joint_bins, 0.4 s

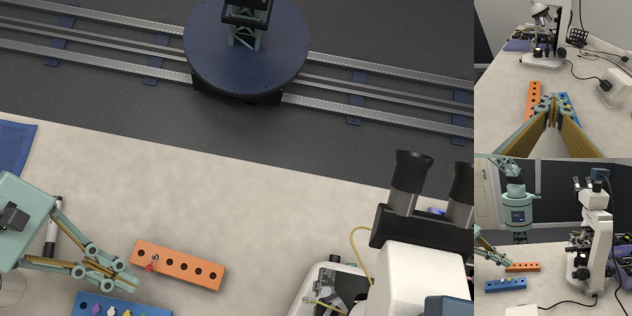R joints 19 57 80 63 67 47, 975 -37 93, 22 79 -57, 96 -27 0, 0. Torso joints 162. Camera 977 135 833, -31 -5 -95, -20 98 2

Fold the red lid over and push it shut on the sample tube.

126 132 133 133 123 120 1 128
